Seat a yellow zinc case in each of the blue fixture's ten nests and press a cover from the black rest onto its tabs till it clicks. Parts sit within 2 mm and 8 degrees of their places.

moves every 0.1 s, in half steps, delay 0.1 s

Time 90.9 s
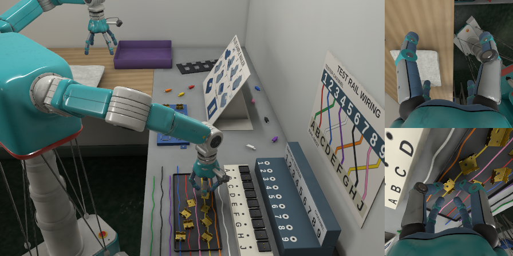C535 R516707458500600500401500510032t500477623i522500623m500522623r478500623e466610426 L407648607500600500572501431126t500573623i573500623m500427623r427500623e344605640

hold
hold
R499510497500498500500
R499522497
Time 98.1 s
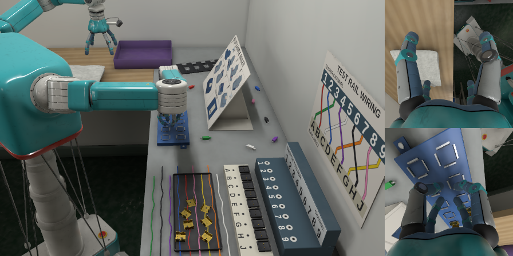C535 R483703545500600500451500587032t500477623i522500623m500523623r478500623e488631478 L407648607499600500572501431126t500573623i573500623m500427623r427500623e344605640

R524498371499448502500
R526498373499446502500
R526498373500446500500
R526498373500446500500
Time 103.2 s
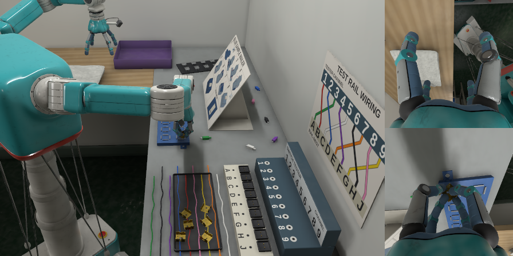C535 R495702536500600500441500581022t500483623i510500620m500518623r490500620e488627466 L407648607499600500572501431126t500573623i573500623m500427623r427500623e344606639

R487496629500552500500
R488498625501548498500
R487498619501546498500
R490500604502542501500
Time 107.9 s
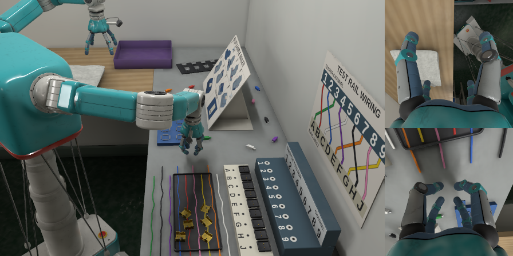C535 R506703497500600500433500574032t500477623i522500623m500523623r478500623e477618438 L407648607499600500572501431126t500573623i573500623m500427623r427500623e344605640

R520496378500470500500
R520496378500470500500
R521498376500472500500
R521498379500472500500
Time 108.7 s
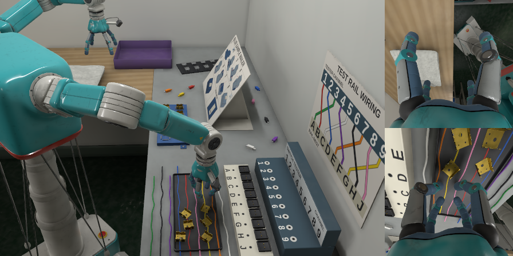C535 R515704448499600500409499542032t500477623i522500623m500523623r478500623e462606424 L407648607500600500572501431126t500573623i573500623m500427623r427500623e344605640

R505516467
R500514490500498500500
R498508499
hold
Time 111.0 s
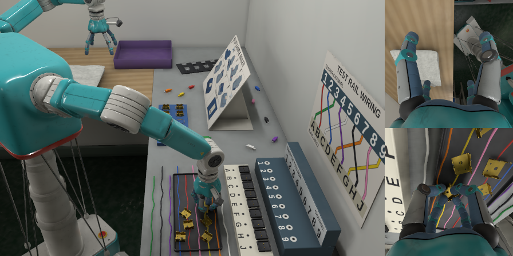C535 R516710443500600500409500541022t500483623i512500620m500518623r488500620e464609424 L407648607499600500572501431126t500573623i573500623m500427623r427500623e344605640

R490452529500516500500i499500500r501500500
R480458559500522500500
R472476592500526500500
R464492613500528500500
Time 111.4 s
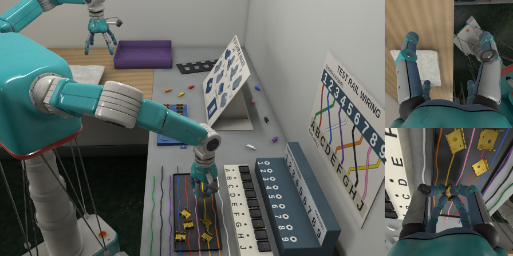C535 R512702456500600500416500555022t500483623i511500620m500518623r489500620e462606424 L407648607500600500572501431126t500573623i573500623m500427623r427500623e344605640

R461498621500530500500
R460498620500530500500
R460498620501532503500
R460498623502532501500e546534543
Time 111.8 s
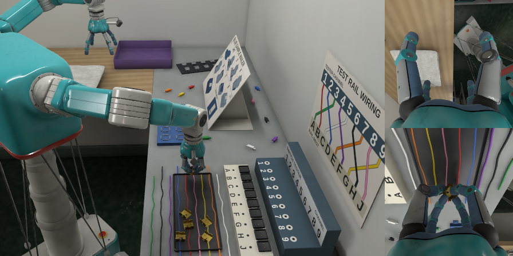C535 R503702483500600500431500572022t500483623i511500620m500518623r489500620e469612429 L407648607500600500572501431126t500573623i573500623m500427623r427500623e344605640

R460498623500534500500
R460496623500534500500
R460498620500532500500
R460498620500532500500
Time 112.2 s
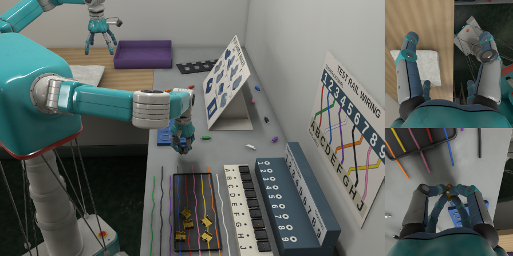C535 R494702510500600500450500587022t500483623i511500620m500518623r489500620e480621444 L407648607500600500572501431126t500573623i573500623m500427623r427500623e344605640

R460498620500534500500
R460498623500532500500
R460498623502530501500
R461498618501528498500e516524612
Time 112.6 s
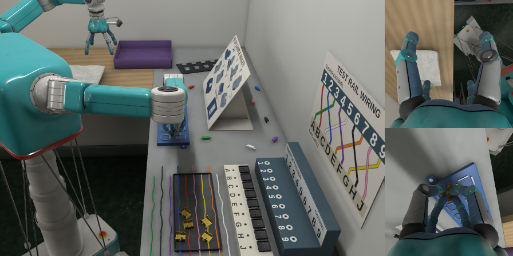C535 R485702537500600500473500596022t500483623i511500620m500518623r489500620e488630467 L407648607500600500572501431126t500573623i573500623m500427623r427500623e344605640

R464498611501528498500
R467500596500526500500
R473506576500520500500
R482512548500514500500
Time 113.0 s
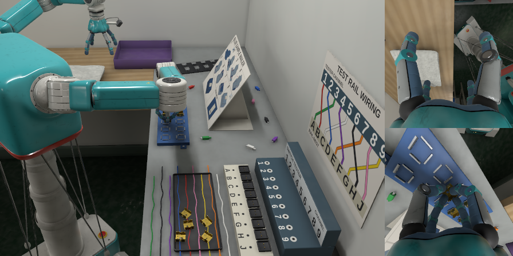C535 R478703559500600499491501600022t500483623i511500620m500518623r489500620e488634488 L407648607499600500572501431126t500573623i573500623m500427623r427500623e344605640

R491514520
R497510505503500499500
hold
hold
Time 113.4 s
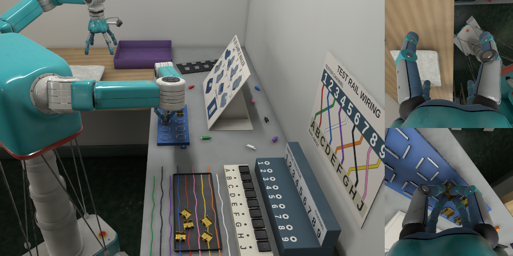C535 R477705562500600500494500600022t500483623i511500620m500518623r489500620e487636491 L407648607499600500572501431126t500573623i573500623m500427623r427500623e344605640

R499498497
hold
hold
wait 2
R498502499
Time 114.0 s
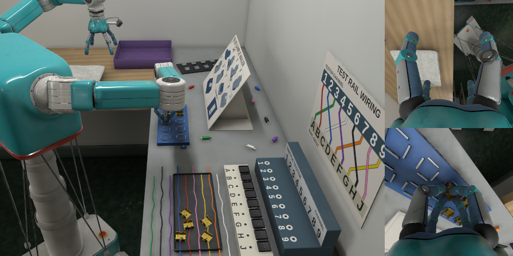C535 R477706562500600500494500600022t500483623i511500620m500518623r489500620e487636491 L407648607499600500572501431126t500573623i573500623m500427623r427500623e344605640

R498508499
R498510499
R498508499
R498504499
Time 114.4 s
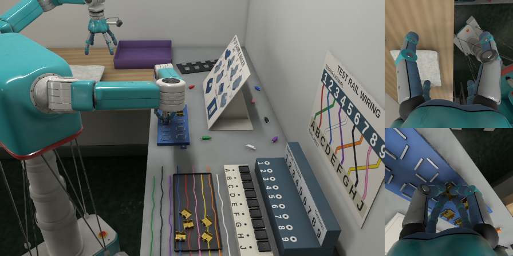C535 R477707562500600500494500600022t500483623i511500620m500518623r489500620e487637491 L407648607499600500572501431126t500573623i573500623m500427623r427500623e344605640

R498502499
hold
hold
Rt500505498m500494498
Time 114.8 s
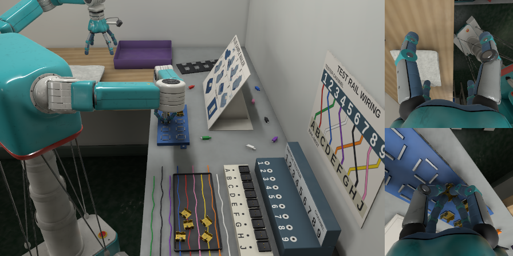C535 R477708562500600500494500600022t500483623i511500620m500518623r489500620e487638491 L407648607499600500572501431126t500573623i573500623m500427623r427500623e344605640

Rt500502499m500498499
Rt500499500i501500500m500501500r499500500
Rt500498500i502500500m500502500r498500500
Rt500497500i504500500m500503500r496500500
Rt500497499i504500500m500504500r496500500
hold
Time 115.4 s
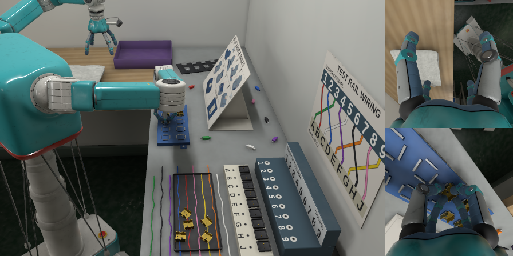C535 R477709562500600500494500600027t500480623i513500620m500520622r487500620e487638491 L407648607499600500572501431126t500573623i573500623m500427623r427500623e344605640

Rt500498500i505500502m500501500r495500502
R498494499i506500503r494500503
R498484499i506500503r494500503
R500472493500502500500m500500501
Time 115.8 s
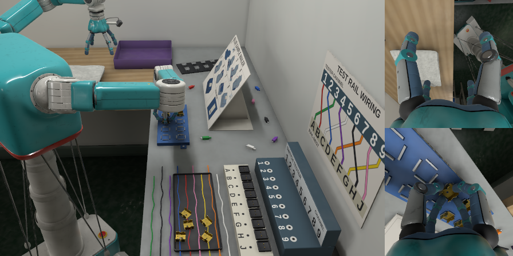C535 R476707562500600500493500600031t500478623i520500622m500522623r480500622e487637491 L407648607499600500572501431126t500573623i573500623m500427623r427500623e344605640

R504470466500508500500
R510474435500514500500i502500500r498500500
R516484405500518500500
R519492387500520500500i501500500r499500500
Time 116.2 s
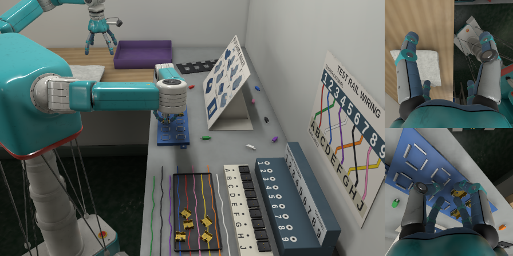C535 R479703549500600500503500600032t500478623i522500623m500523623r478500623e488633478 L407648607499600500572501431126t500573623i573500623m500427623r427500623e344605640

R520498378500520500500e491466388
R520498374499520502500
R520498371499522502500
R521498372498522499500
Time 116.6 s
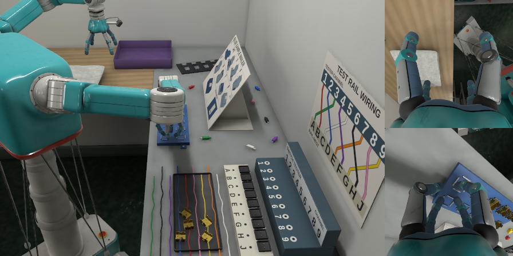C535 R484703521500600500519500598032t500478623i523500623m500522623r478500623e484625452 L407648607499600500572501431126t500573623i573500623m500427623r427500623e344605640

R520496374498522499500
R519496375500524500500
R520496374500524500500
R520498374500522500500
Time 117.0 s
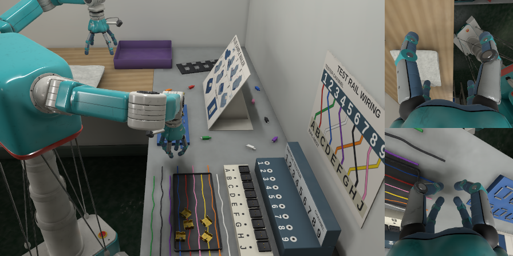C535 R490703493500600500536500593032t500478623i523500623m500522623r478500623e472614432 L407648607499600500572501431126t500573623i573500623m500427623r427500623e344605640

R520498374500522500500
R522496375500522500500
R523496373500522500500
R522498375499522502500
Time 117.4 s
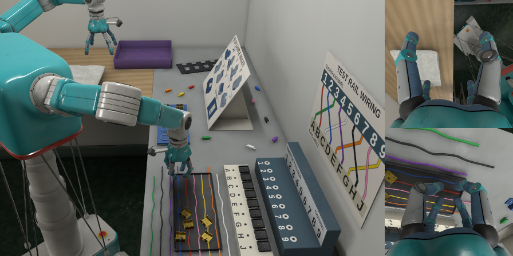C535 R495703465500600500552500586031t500478623i523500623m500522623r478500623e458603422 L407648607499600500572501431126t500573623i573500623m500427623r427500623e344605640

R520498381500520500500e462478481
R519500390500518500500e470488484
R514508411500516500500
R510516435498512499500
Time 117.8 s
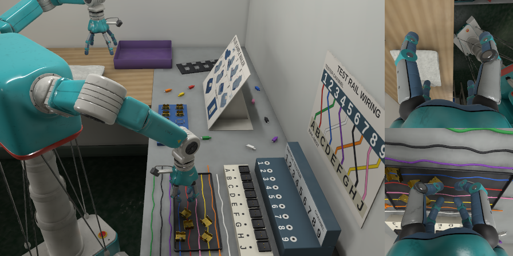C535 R499704442500600500563500577031t500478623i523500623m500522623r478500623e452599419 L407648607499600500572501431126t500573623i573500623m500427623r427500623e344605640

R506516463498508499500
R501516488
hold
hold
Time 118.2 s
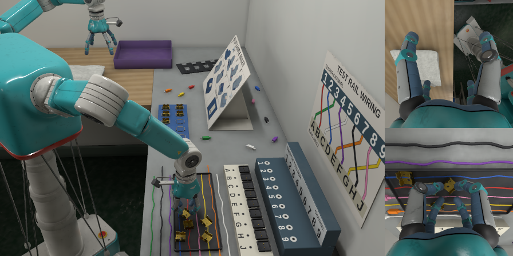C535 R500707437500600500566500575031t500478623i523500623m500522623r478500623e453600419 L407648607500600500572501431126t500573623i573500623m500427623r427500623e344605640

hold
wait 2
R498512499500498500500
R497524501500496500500
R497520501
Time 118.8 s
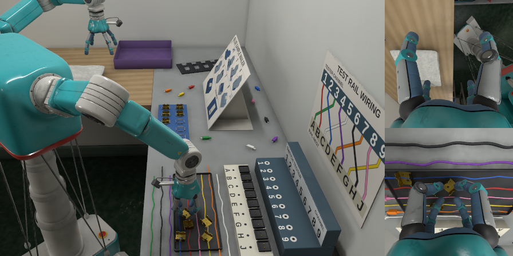C535 R500709437500600500565500576031t500478623i523500623m500522623r478500623e455602420 L407648607500600500572501431126t500573623i573500623m500427623r427500623e344605640

R498510499
R498504499
hold
hold
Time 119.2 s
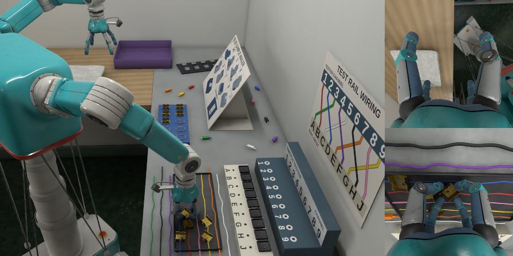C535 R500712437500600500565500576031t500478623i523500623m500522623r478500623e456603420 L407648607500600500572501431126t500573623i573500623m500427623r427500623e344605640

hold
Rt500505500i496500500m500494499r504500500
hold
Rt500505500i495500500m500495500r505500500
Rt500500501i495500500m500500501r505500500
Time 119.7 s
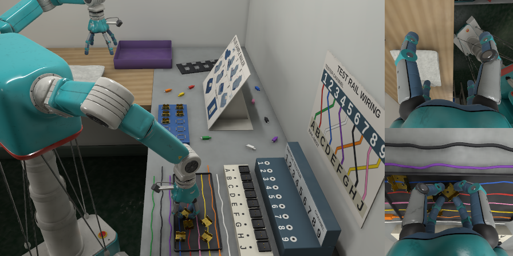C535 R500712437500600500565500576024t500481623i520500623m500519623r480500623e456603420 L407648607500600500572501431126t500573623i573500623m500427623r427500623e344605640

Rt500502499i497500499m500496499r503500499
Rt500506497i494500497m500491496r506500497
R500490500i495500497r505500497
R500476500t500507498i495500498m500490496r505500498
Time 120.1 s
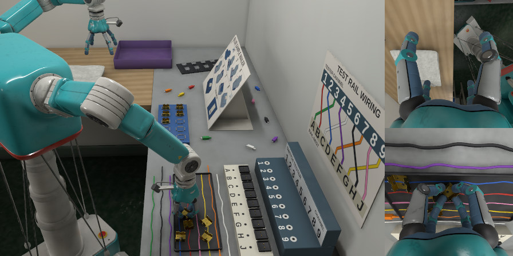C535 R500712437500600500565500576022t500482623i514500621m500518623r486500621e455602420 L407648607499600500572501431126t500573623i573500623m500427623r427500623e344605640

R498462511500496500500
R496452531500490500500
R496458563500484500500t500507497
R495476596500482500500
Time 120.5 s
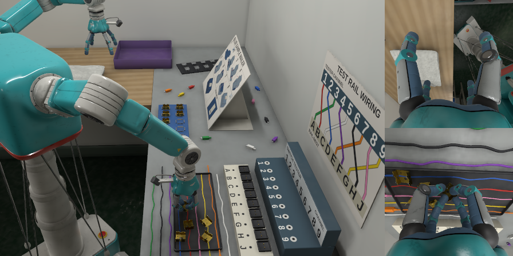C535 R499703442500600500561500579022t500483624i510500620m500518623r490500620e452599419 L407648607500600500572501431126t500573623i573500623m500427623r427500623e344605640

R495492618499480502500
R494498626501480503500
R493498628502478501500
R491498627501478498500
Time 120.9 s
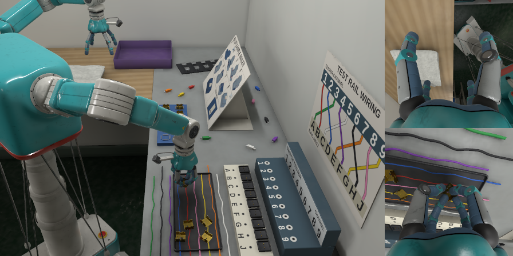C535 R498702468499600500548501588022t500483624i510500620m500518623r490500620e462606424 L407648607499600500572501431126t500573623i573500623m500427623r427500623e344605640

R493498628501478498500
R493498628500478500500
R495498629500478500500e564550573
R493498628500478500500
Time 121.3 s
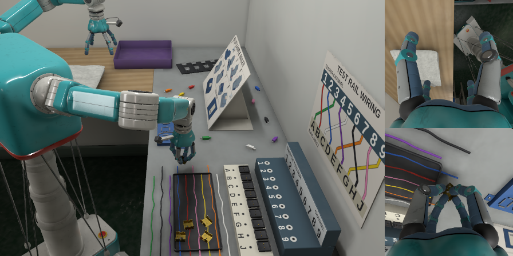C535 R496702497500600500532500595022t500483624i510500620m500518623r490500620e476618437 L407648607500600500572501431126t500573623i573500623m500427623r427500623e344605640

R493498628500478500500
R493498628500478500500
R493498628503478499500
R493498628503478499500
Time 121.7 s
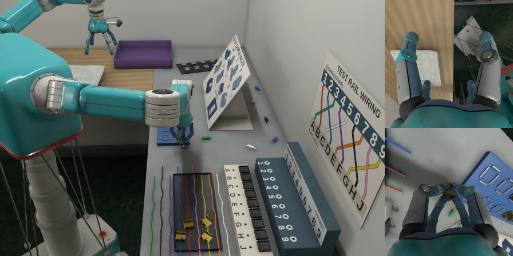C535 R494702526500600500515501599022t500483624i510500620m500518623r490500620e487628460 L407648607500600500572501431126t500573623i573500623m500427623r427500623e344605640

R494498624500480500500e516528615
R493496618500480500500e506522615
R493500604501482498500e498518603
R494508580501486498500
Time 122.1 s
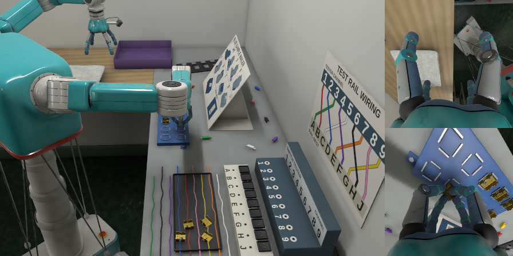C535 R493702553499600500500500600022t500483624i510500620m500518623r490500620e488634485 L407648607500600500572501431126t500573623i573500623m500427623r427500623e344605640

R497512551501490498500
R497514522
R498510503
R499504497
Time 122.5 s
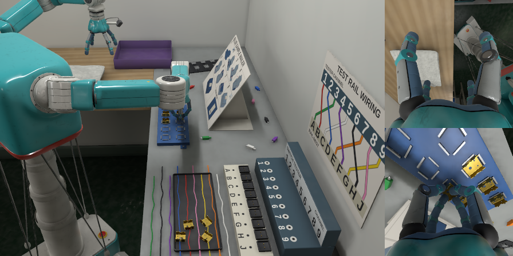C535 R492705563500600500494500600022t500483624i510500620m500518623r490500620e487636492 L407648607499600500572501431126t500573623i573500623m500427623r427500623e344605640

hold
hold
hold
hold
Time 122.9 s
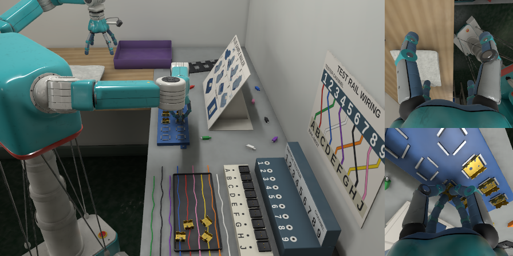C535 R492706563500600500494500600022t500483624i510500620m500518623r490500620e487636492 L407648607499600500572501431126t500573623i573500623m500427623r427500623e344605640

hold
R498502499
R500508500
R501510498
R498508499
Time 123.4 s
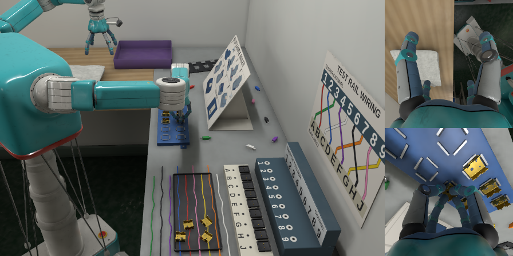C535 R492708563500600500494500600022t500483624i510500620m500518623r490500620e487637492 L407648607499600500572501431126t500573623i573500623m500427623r427500623e344605640

R498504499
R498502499
hold
hold
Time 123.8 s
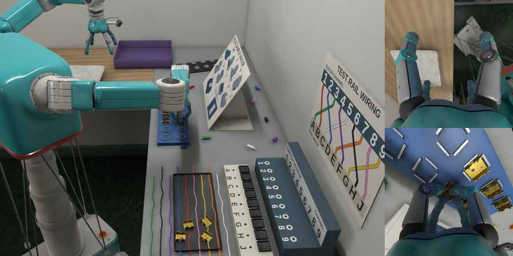C535 R492708563500600500494500600022t500483624i510500620m500518623r490500620e487638492 L407648607500600500572501431126t500573623i573500623m500427623r427500623e344605640

Rt500503499m500495498
Rt500501500m500500501
Rt500499500i502500500m500502500r498500500
Rt500498499i503500500m500503500r497500500
Rt500497499i505500500m500505500r495500500
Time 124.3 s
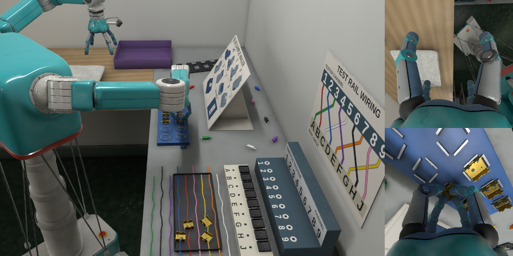C535 R492708563500600500494500600024t500481624i511500620m500518623r489500620e487638492 L407648607500600500572501431126t500573623i573500623m500427623r427500623e344605640

Rt500496499i506500501m500506500r494500501
Rt500497500i507500502m500506501r493500502
Rt500499500i507500502m500502500r493500502
R498490499i505500502r495500502
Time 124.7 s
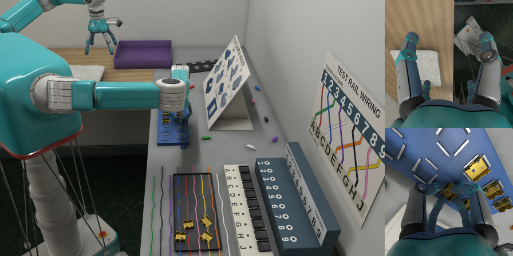C535 R492709563500600500494500600033t500477623i518500621m500523623r482500621e487638492 L407648607499600500572501431126t500573623i573500623m500427623r427500623e344605640

R498478499r496500502
R501470484500504500500i502500501
R506470456500512500500
R513478424500518500500
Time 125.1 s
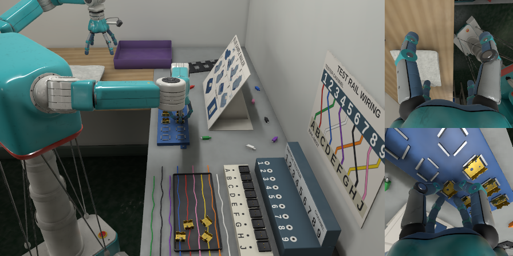C535 R493705560500600500496500600033t500477623i522500623m500523623r478500623e488635487 L407648607499600500572500431126t500573623i573500623m500427623r427500623e344605640

R515488399500520500500
R517494386500522500500e498474392
R517496379500524500500e491468395
R516498376499526502500
